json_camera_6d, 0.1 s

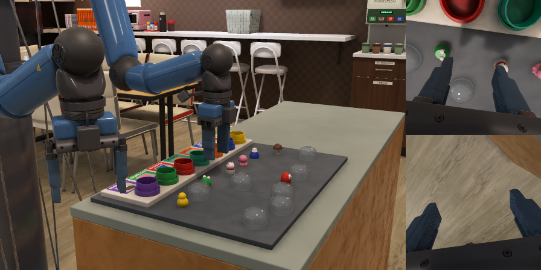R -187 88 753, 0 96 27, 93 -11 36, 94. L 33 40 1121, 0 96 27, 55 -22 81, 54. Base. Camera 1226, -1 -96 -27
{"right": {"position": [-0.187, 0.088, 0.753], "rotation": [-0.377, -0.252, 0.891, 0.926, -0.106, 0.362], "gripper": 0.094}, "left": {"position": [0.033, 0.040, 1.121], "rotation": [-0.836, -0.149, 0.528, 0.549, -0.225, 0.805], "gripper": 0.054}, "base": [0.000, 0.000, 0.000]}

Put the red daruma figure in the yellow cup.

{"right": {"position": [-0.187, 0.088, 0.753], "rotation": [-0.377, -0.252, 0.891, 0.926, -0.106, 0.362], "gripper": 0.094}, "left": {"position": [0.084, 0.041, 1.109], "rotation": [-0.836, -0.137, 0.531, 0.549, -0.226, 0.805], "gripper": 0.051}, "base": [0.000, 0.000, 0.000]}
